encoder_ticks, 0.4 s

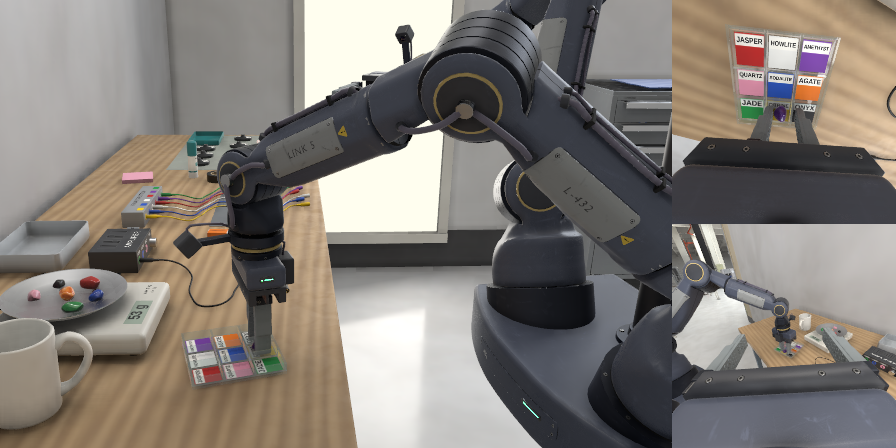R joints 18 -15 -42 118 59 95 57, 295 -329 295, 68 73 -7, 73 -68 -1, 110. L joints -28 59 9 71 -27 65 56, 503 -80 19, 0 0 -100, 13 -99 0, 31. Torso joints 466. Camera 560 668 435, -20 -93 -32, -98 20 1
2257,1879,1567,3395,2716,3124,2693,110,1728,2719,2153,2859,1738,2783,2686,31,466

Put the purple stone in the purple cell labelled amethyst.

2257,1879,1567,3395,2716,3124,2693,110,1728,2721,2152,2860,1737,2780,2687,31,466
